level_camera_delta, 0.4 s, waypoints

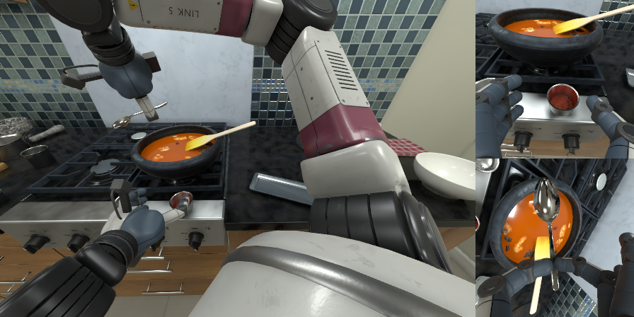R -219 125 396, -14 81 57, -50 -56 66, 0, tips 0 -11 129, 23 87 141, 0 6 132, -23 87 140. L -180 303 255, -1 40 92, 100 0 1, 86, tips 0 52 145, 23 -51 147, 0 -51 146, -23 -51 147. Camera 1317, 0 57 82, 100 0 0

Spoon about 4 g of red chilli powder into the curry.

R500500500500500500499t500503499m500492494r500501500 L518500500500500500501t500500501i500500500m500500501r500500500
